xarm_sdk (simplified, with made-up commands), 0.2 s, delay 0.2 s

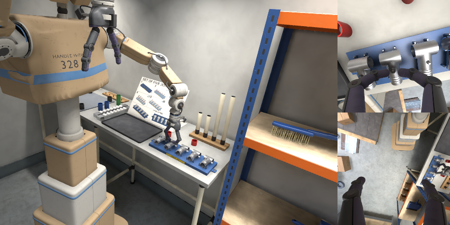R 364 -188 541, 0 0 -100, 0 100 0, 126, tips 0 -74 146, 0 74 147. L 444 291 50, 0 -1 -100, 90 -43 0, 16, tips 0 17 130, 0 -16 131. Base. Camera 773 -701 670, -32 86 -39, 92 39 10
right.set_servo_cartesian([363.7, -187.9, 541.2, -180.0, -0.1, -180.0])
right.set_gripper_position(850)
right.move_thumb(0.0, -74.4, 146.1)
right.move_index(0.0, 73.6, 146.7)
left.set_servo_cartesian([443.6, 291.4, 49.9, -179.9, 0.4, 64.8])
left.set_gripper_position(111)
left.move_thumb(0.0, 16.7, 130.3)
left.move_index(0.0, -16.3, 130.6)
base.move(0.0, 0.0, 0.0)

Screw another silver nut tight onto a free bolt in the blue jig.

left.set_servo_cartesian([443.6, 291.3, 50.1, -179.6, 0.0, 112.9])
left.set_gripper_position(112)
left.move_thumb(0.0, 16.6, 130.3)
left.move_index(0.0, -16.2, 130.3)
base.move(0.1, 0.0, 0.0)
